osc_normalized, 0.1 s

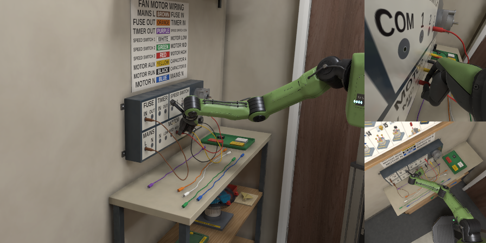R 400 -697 152, 21 -40 -89, -86 -51 2, 0, tips 16 38 106, 18 57 108, 6 45 63, -10 43 56. Base. Camera 1308 676 647, -54 -80 -25, -83 55 2

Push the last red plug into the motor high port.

[0.005, -0.005, 0.007, -0.006, -0.014, -0.007, 1.00, 0.000, 0.000, 0.000, 0.000, 0.000, 0.000, 0.000, 0.000, 0.000, 0.000, 0.000, 0.000, 0.000, 0.000, 0.000]
